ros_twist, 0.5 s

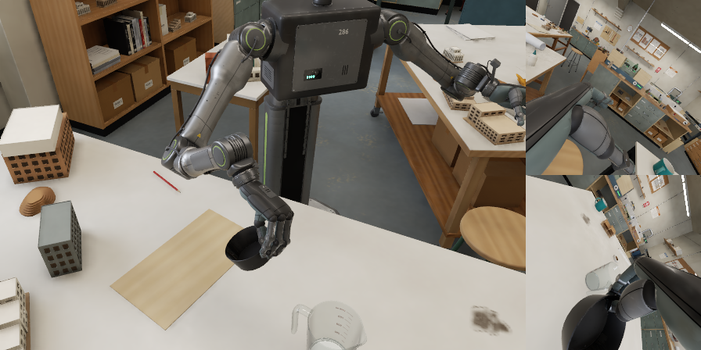R 715 -422 215, 38 -23 -89, 71 70 12, 0, tips 18 48 147, 26 64 149, 5 62 149, -14 56 143, -33 61 130. L 577 508 326, 93 -10 -35, -12 -99 -3, 114, tips 18 13 147, 25 -124 148, 5 -124 149, -15 -125 145, -33 -123 122. Camera 1328 -677 941, -74 28 -61, 34 94 2

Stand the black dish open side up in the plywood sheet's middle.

right_twist: {linear: {x: -0.180, y: -0.123, z: -0.101}, angular: {x: -0.40, y: 0.10, z: 0.00}}
right_gripper: {position: 0.000}
right_thumb: {thumb_x: 0.000, thumb_y: 0.000, thumb_z: 0.000}
right_index: {index_x: 0.000, index_y: 0.000, index_z: 0.000}
right_middle: {middle_x: 0.000, middle_y: 0.000, middle_z: 0.000}
right_ring: {ring_x: 0.000, ring_y: 0.000, ring_z: 0.000}
right_little: {little_x: 0.000, little_y: 0.000, little_z: 0.000}
left_twist: {linear: {x: 0.000, y: 0.000, z: 0.000}, angular: {x: 0.00, y: 0.00, z: 0.00}}
left_gripper: {position: 0.114}
left_thumb: {thumb_x: 0.000, thumb_y: 0.000, thumb_z: 0.000}
left_index: {index_x: 0.000, index_y: 0.000, index_z: 0.000}
left_middle: {middle_x: 0.000, middle_y: 0.000, middle_z: 0.000}
left_ring: {ring_x: 0.000, ring_y: 0.000, ring_z: 0.000}
left_little: {little_x: 0.000, little_y: 0.000, little_z: 0.000}
